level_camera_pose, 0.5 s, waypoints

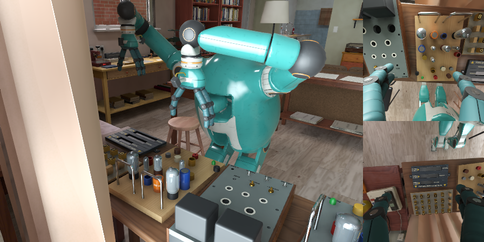R -218 198 1118, 0 100 0, 75 0 -66, 126, tips 0 -75 146, 12 74 147, -12 74 147. L 29 268 736, 0 100 0, -76 0 65, 121, tips 0 70 146, 12 -68 147, -12 -68 147. Base. Camera 520, 0 36 93, 100 -1 0
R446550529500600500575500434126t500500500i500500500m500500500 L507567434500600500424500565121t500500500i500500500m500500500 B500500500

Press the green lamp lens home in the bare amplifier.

L518573447501600500411501545087t500486500i500521500m500521500
